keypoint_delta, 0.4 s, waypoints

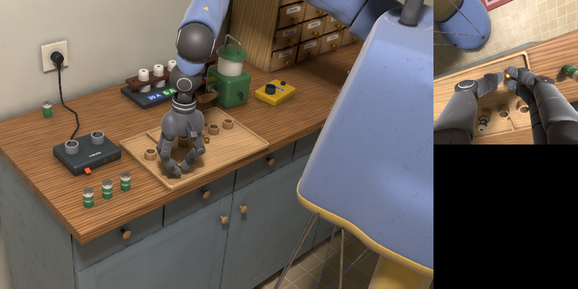R -13 913 1203, 0 100 0, -95 0 -33, 3, tips 0 -14 177, 15 11 178, -15 11 178. Camera 1817, 5 57 82, 100 -9 0

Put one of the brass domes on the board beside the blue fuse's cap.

R473435565493501502505501498t500504498i500497499m500497499
